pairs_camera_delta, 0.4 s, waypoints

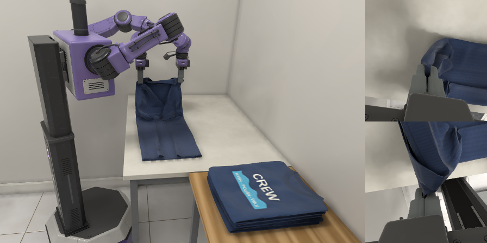R -229 -222 1404, -6 90 43, 17 44 -88, 5. L -13 -234 1456, -6 90 44, 17 44 -88, 7. Base. Camera 638, 6 -90 -44

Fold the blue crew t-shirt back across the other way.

R: position x=+6 y=+5 z=-9 rotation rx=-0.1 ry=+1.7 rz=+0.9 grip=-3 | L: position x=+9 y=+9 z=-17 rotation rx=-0.1 ry=+1.7 rz=+0.8 grip=-1 | base forward=+0 left=+0 turn_left=+1.2
